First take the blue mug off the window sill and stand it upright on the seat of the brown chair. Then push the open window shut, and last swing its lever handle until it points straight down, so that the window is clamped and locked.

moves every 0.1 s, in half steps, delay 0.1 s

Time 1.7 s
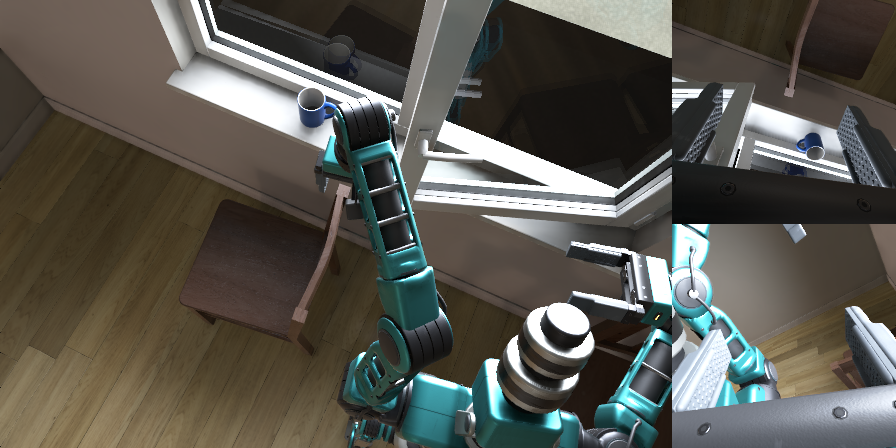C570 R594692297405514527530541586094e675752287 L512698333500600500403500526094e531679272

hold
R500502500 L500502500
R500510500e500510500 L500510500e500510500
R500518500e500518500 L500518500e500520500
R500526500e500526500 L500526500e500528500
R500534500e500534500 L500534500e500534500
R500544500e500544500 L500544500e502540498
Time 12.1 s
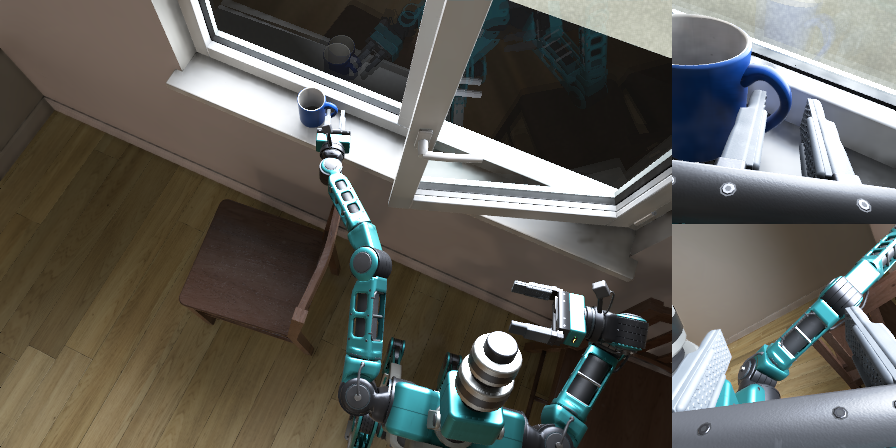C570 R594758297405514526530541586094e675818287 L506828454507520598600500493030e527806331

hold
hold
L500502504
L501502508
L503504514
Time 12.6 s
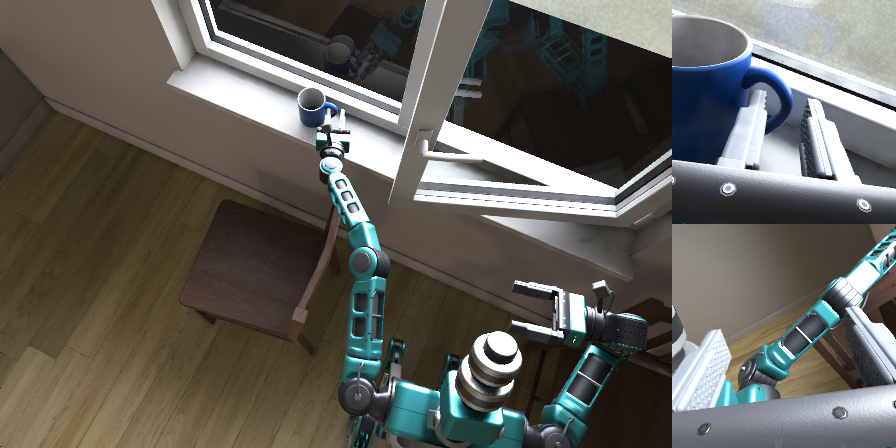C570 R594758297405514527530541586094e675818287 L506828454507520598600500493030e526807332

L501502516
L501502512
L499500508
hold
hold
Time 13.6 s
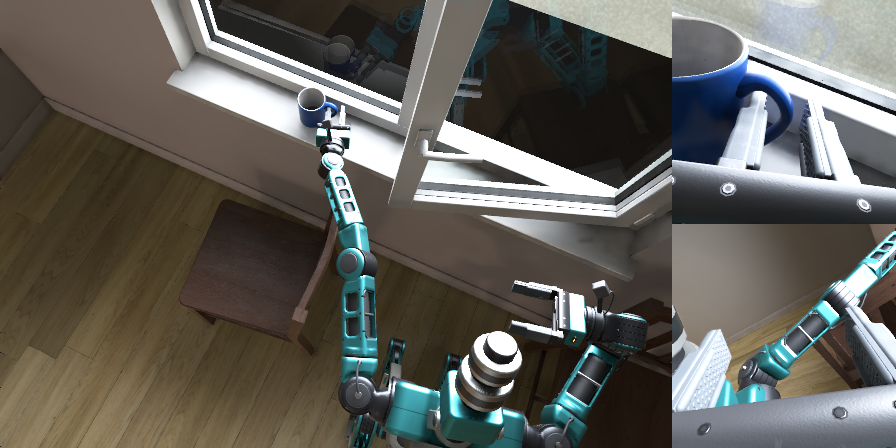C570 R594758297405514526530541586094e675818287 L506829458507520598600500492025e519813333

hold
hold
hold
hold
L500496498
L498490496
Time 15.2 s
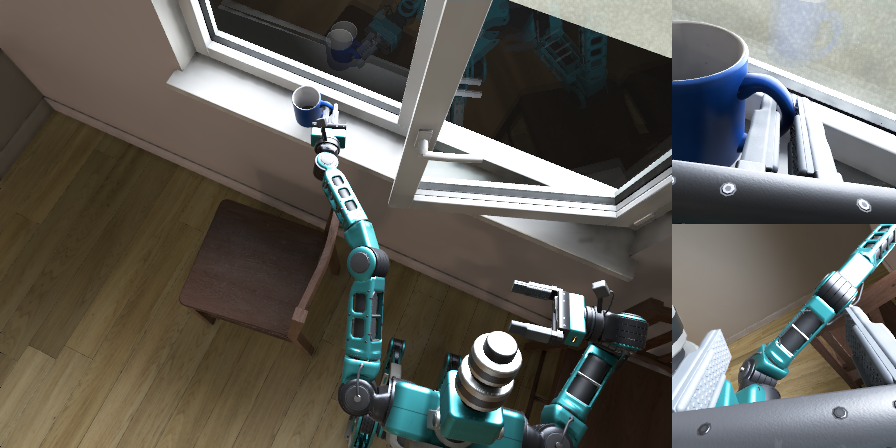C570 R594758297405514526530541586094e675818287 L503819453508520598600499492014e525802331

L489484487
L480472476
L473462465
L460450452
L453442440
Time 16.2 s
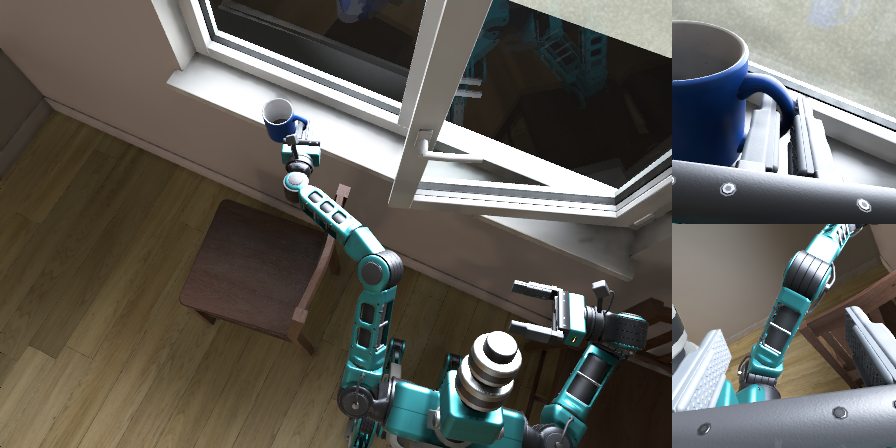C570 R594758297405514526530541586094e675818287 L483797425508521598600500492014e530777319

L455460416
L458466412500504502500
L460472408e489456465
L460480404e489456463
L465486402502502502500
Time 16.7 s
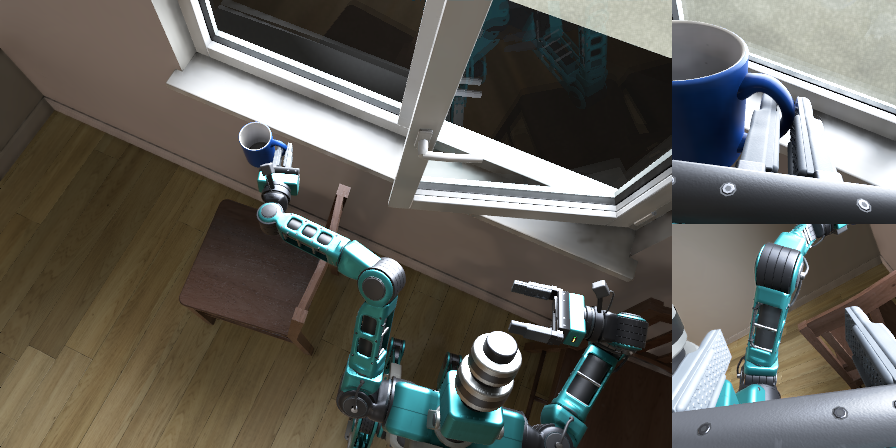C570 R594758297405514526530541586094e675818287 L472789402510520597600500490014e530767312

L469494401500504502500
L471502401500504502500
L475510401
L477516400500502502500e481474470
L479522402500504502500e474476472
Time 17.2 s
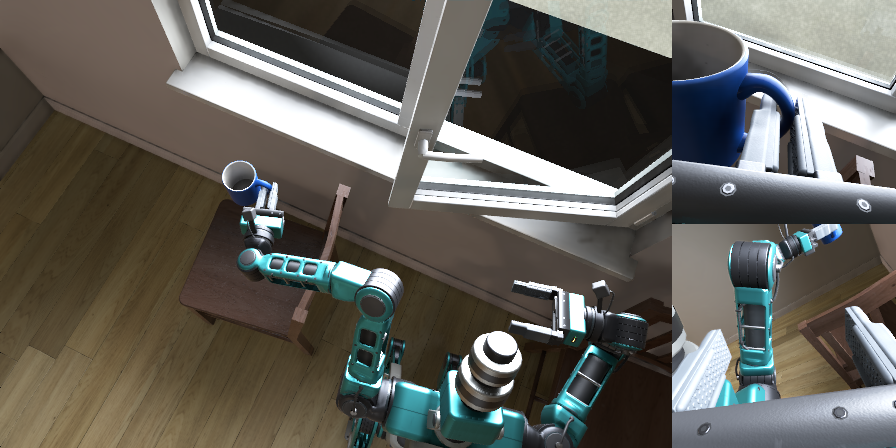C570 R594758297405514526530541586094e675818287 L465789375511520597599501488014e527759303

L479528404500504502500e468482477
L478538408500504502500
L476546409
L475556415500504502500
L477564422
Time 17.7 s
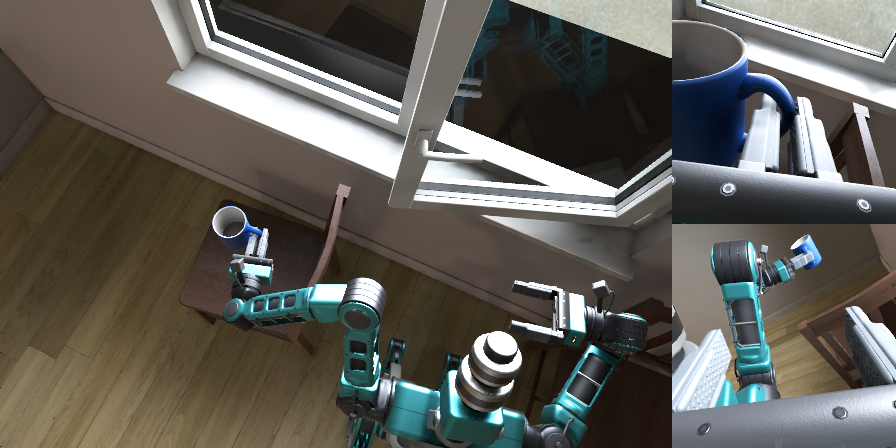C570 R594758297405514526530541586094e675818287 L458801346514520597599501485014e515754296

L476574430500504502500
L475580438
L477588448500502502500e407528502
L478592456500502502500
L479596466
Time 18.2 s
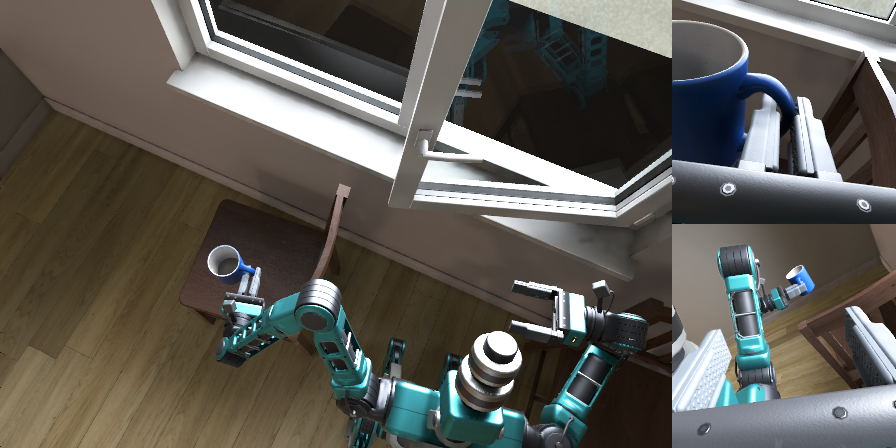C570 R594758297405514526530541586094e675818287 L453822331516520597599501483014e496758297

L480598474500504502500
L482600480
L483600486
L485600493500502502500
L486600497
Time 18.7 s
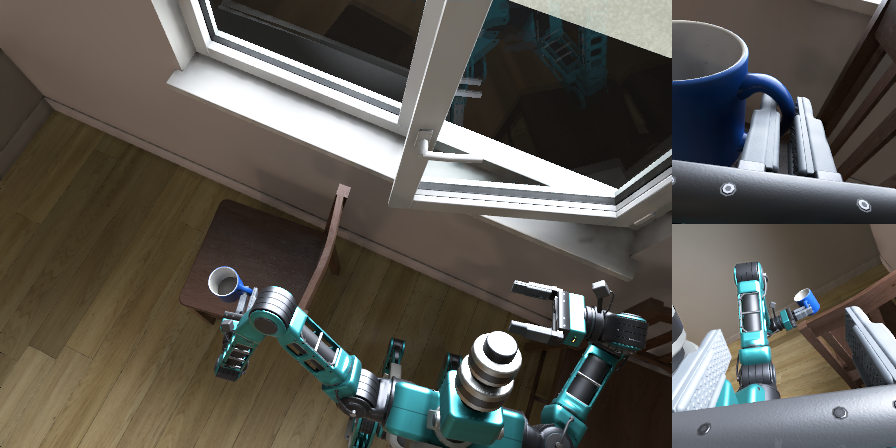C570 R594758297405514526530541586094e675818287 L448849325518520596598502481014e471774297

L488602501
L492602503500500502500
L495600508
L499600512500502502500
L502600518
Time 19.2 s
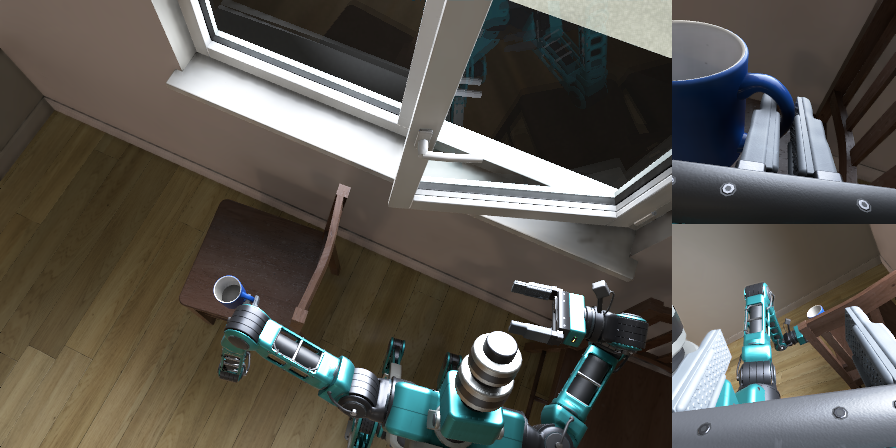C570 R594758297405514526530541586094e675818287 L445878327520520596598502479014e455796292

L504600522
L508598527
L513594531
L517592536
L517586538
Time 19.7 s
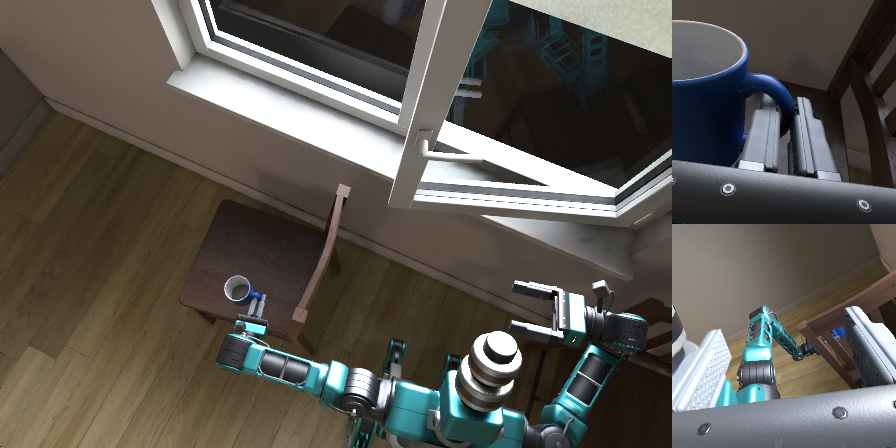C570 R594758297405514526530541586094e675818287 L448908335521520596598502479014e445824276

L517576536
L519564534500500504500
L517550530
L514536525
L509524517
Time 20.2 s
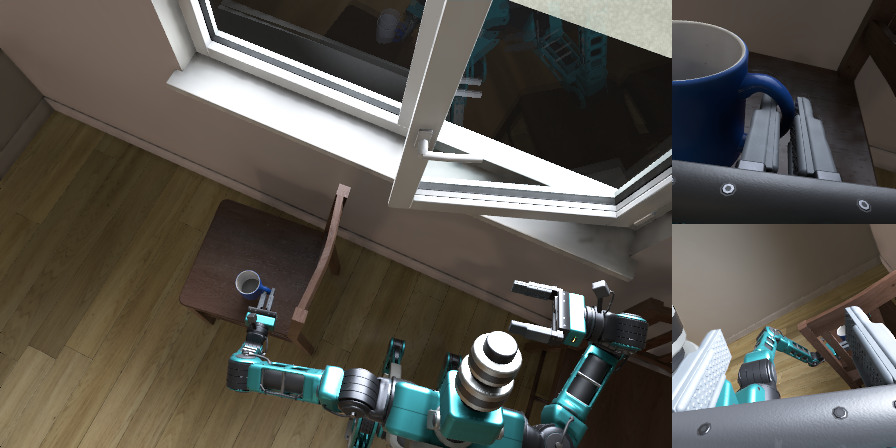C570 R594758297405514526530541586094e675818287 L452925344520521596598503479014e448844269

L505514509
hold
hold
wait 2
L500508502
L500518502
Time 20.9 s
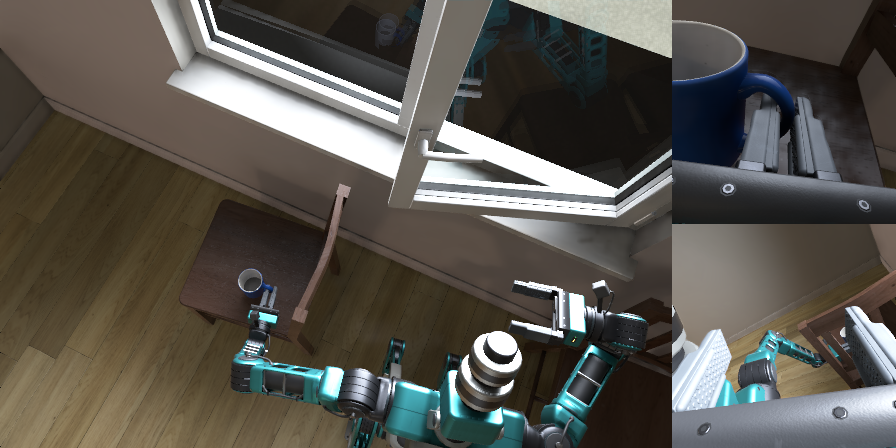C570 R594758297405514526530541586094e675818287 L453927345520521596598503479014e449847269

L500524500
L500526498
L500522500
L500514500
L500510500
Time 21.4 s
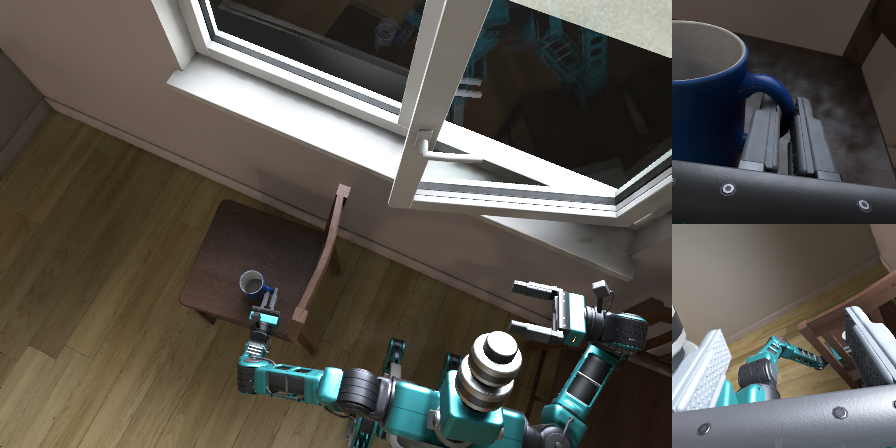C570 R594758297405514526530541586094e675818287 L453934345520521596598503479014e452853268

L500508498
L500506500
hold
hold
L500504500498500496513
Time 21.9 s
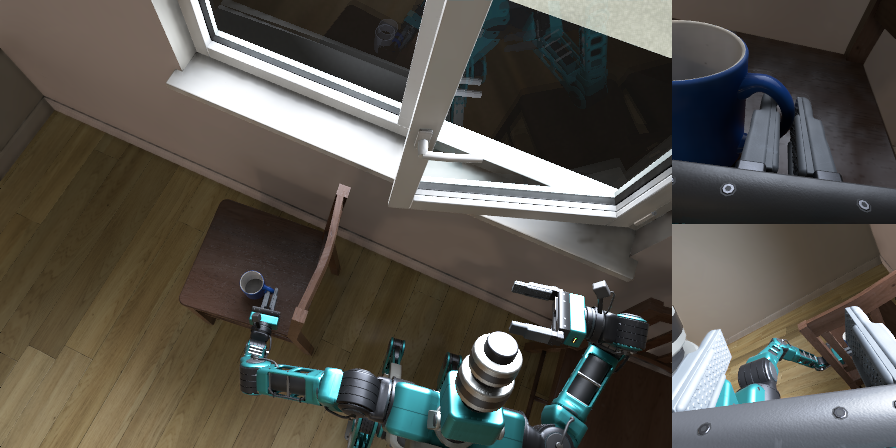C570 R594758297405514526530541586094e675818287 L453935345520520596598504479013e453855268

hold
L500504500
L500502500498500498500
hold
hold
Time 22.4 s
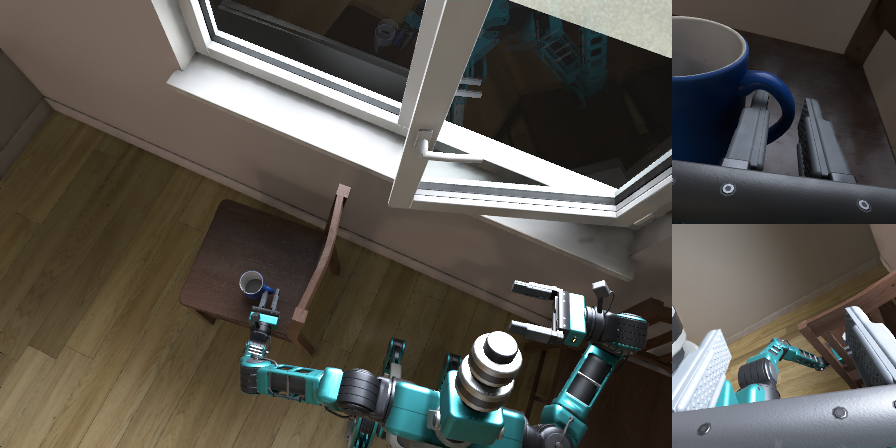C570 R594758297405514526530541586094e675818287 L453935345521520596598501479026e453856268

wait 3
L499498494
L497496486
L496494476
L493490465
L490478457
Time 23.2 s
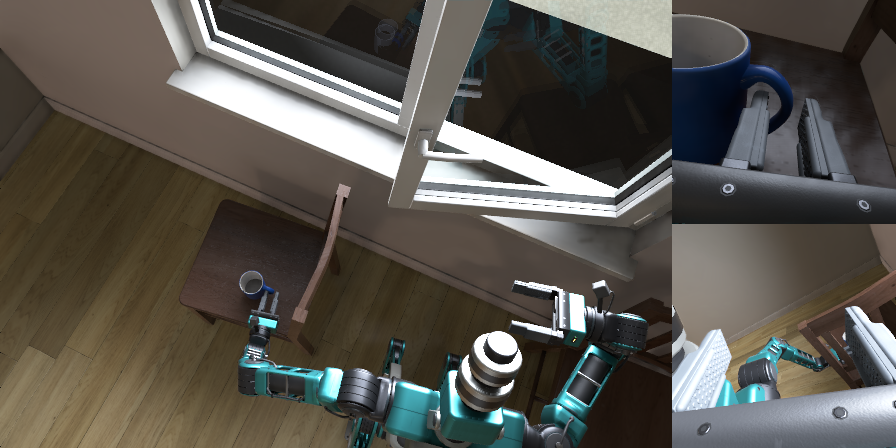C570 R594758297405514526530541586094e675818287 L452934341521520596598501479026e452854268

L488464453
L485440461
L487418469
L488404473
L488398475
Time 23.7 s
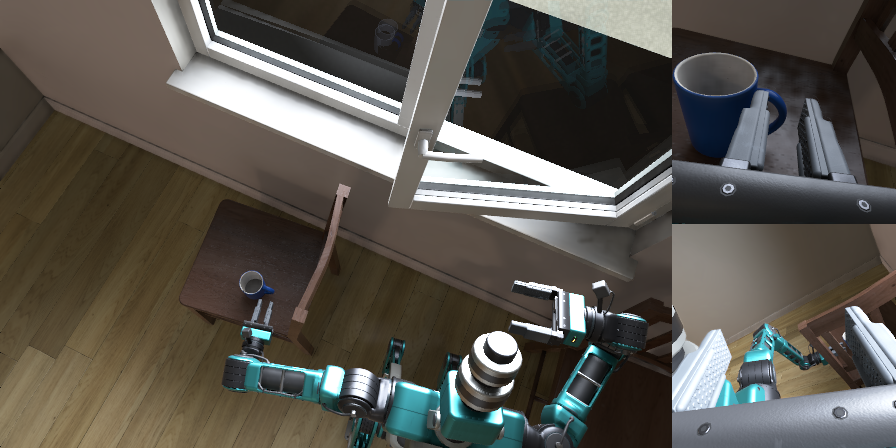C570 R594758297405514526530541586094e675818287 L449916330520521596598501479026e445831272

L486396477
L486394479500500500500
L486394479498496504500
L484394480497490508500
L482396480495486512500
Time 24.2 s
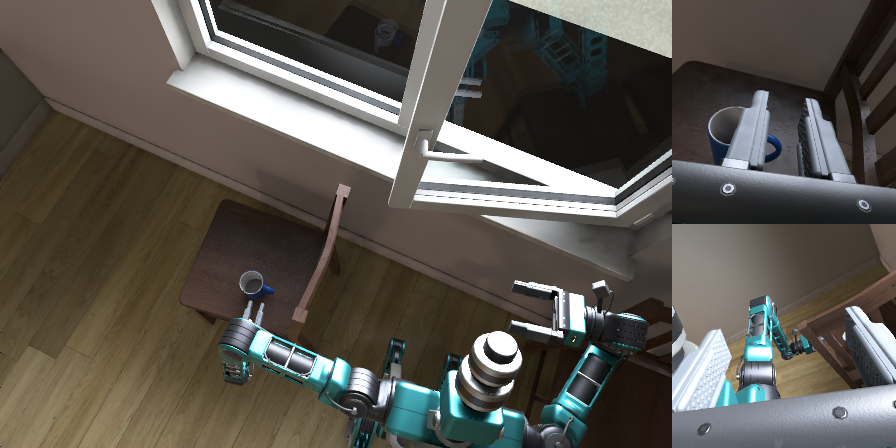C570 R594758297405514527530541586094e675818287 L445887323516524596598504483026e451805290

L482396480491484515500
L482396480488484519500
L482396480488484521500e568410526
L482396480488482521500e571406510
L480394478488482521531e581416513
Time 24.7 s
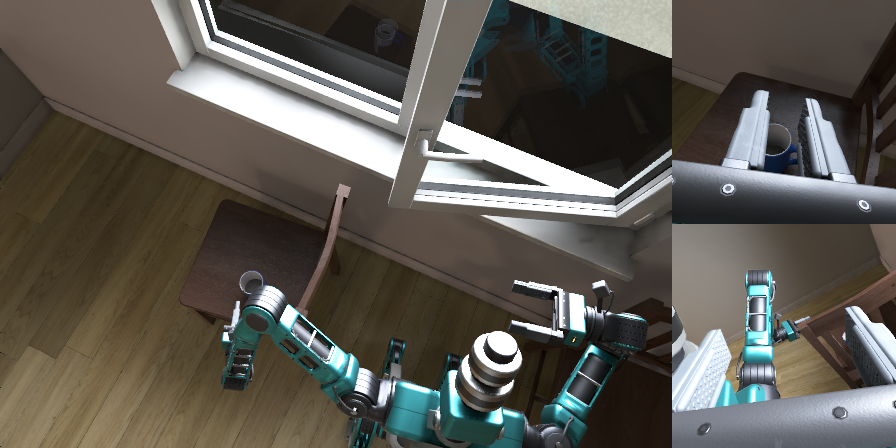C570 R594758297405514526530541586094e675818287 L440861318498535594598519495026e466785300

L482396478486484523500e593434520
L485398483486486525500
L489396483486486525500
L493394485486488525500
L497394488486490527500
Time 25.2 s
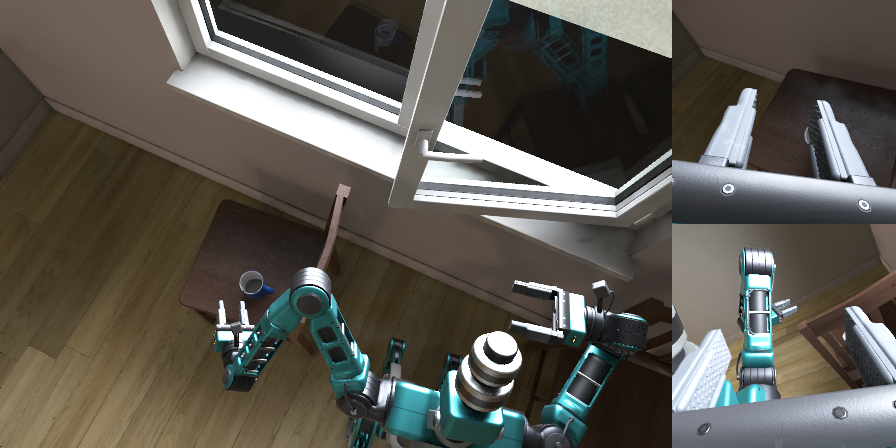C570 R594758297405514526530541586094e675818287 L436829312474545585590543505053e498765307

L501396490486492527500
L507394495486494527500
L514394499488496527500
L522396504490498527500
L529398511490500525500
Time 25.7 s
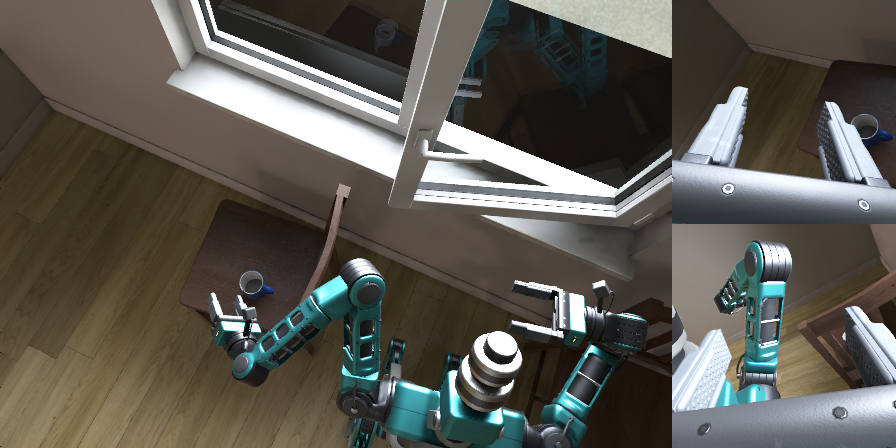C570 R594758297405514527530541586094e675818287 L440800311457547577576565503057e523765310

L541404518490502525500
L552410523492504527500
L561420532496506526500
L569428538496508526500
L576440545498510524500e563556516
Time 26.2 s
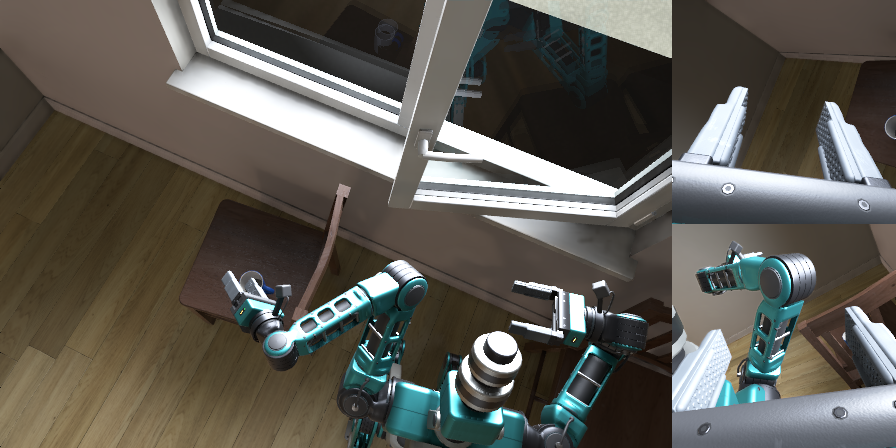C570 R594758297405514527530541586094e675818287 L455776318449541576558582494057e545772310

L582450550500512524500e545574532
L586460554502514524500e540578530
L592462552504514522500e532580529
L594464551506516523500e526576522
L594464551508518523500e523568514
